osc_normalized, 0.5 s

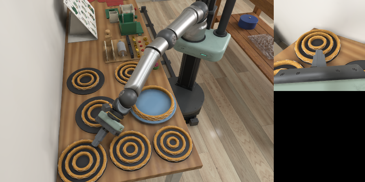R 967 -88 855, 86 -18 -47, -21 -98 0, 0. Camera 1236 255 1621, -58 -33 -75, -49 87 0

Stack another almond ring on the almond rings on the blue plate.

[-0.026, -0.010, -0.061, 0.010, 0.038, 0.000, 1.00]
